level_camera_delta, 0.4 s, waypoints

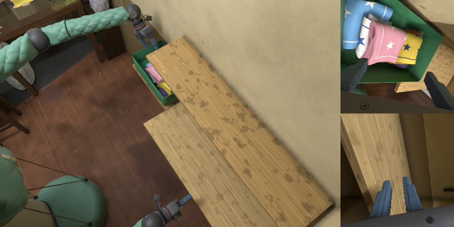R 64 1214 144, 77 31 55, 25 -95 18, 20. L -125 1087 943, 41 82 -40, 59 -57 -57, 98. Base. Camera 2079, -2 90 43, 100 2 0

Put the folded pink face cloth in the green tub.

R500500500500500500500 L502479501505497506512 B500500500
